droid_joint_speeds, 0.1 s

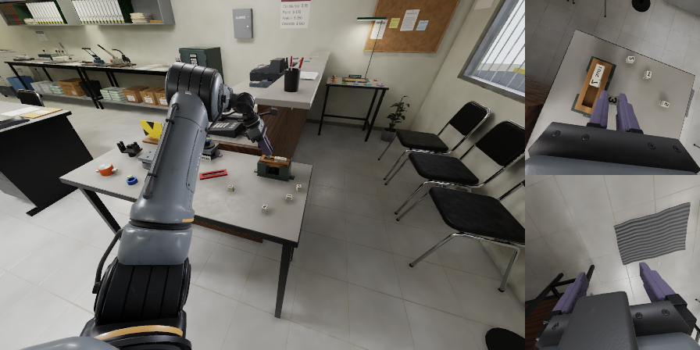R joints 90 0 -109 81 -71 4 -153, 461 46 707, 0 2 -100, -59 -81 -1, 94. L joints 157 43 109 67 67 49 -38, 354 740 1002, 43 -17 -89, -36 -93 1, 19. Torso joints 246. Base. Head 77 37. Camera 179 85 1393, 18 78 -61, 97 -22 0

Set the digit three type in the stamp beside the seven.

[-0.01, 0.01, 0.00, 0.03, 0.00, -0.01, 0.02, 0.00, -0.06, 0.91, 1.06, -1.32, -0.08, 1.20, 0.02, 1.00, 0.000, 0.000, 0.000, 0.00, 0.00, 0.00]
